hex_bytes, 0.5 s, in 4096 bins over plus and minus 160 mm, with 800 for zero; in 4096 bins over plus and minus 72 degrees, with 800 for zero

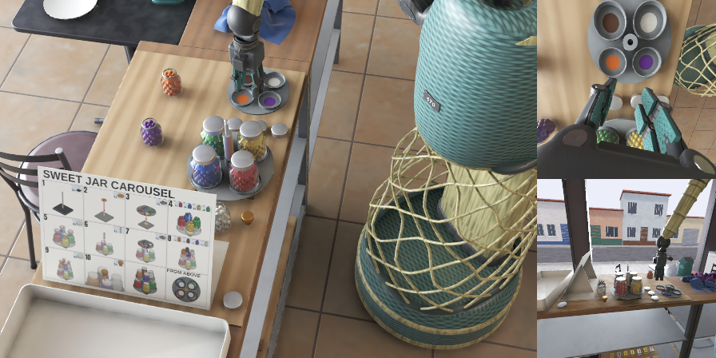R -92 1462 1416, 0 100 -1, 89 -1 -45, 42. Base. Camera 2388, -2 80 60, 100 3 0

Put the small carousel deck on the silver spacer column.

B9C71D9958027FF8849FB800800800
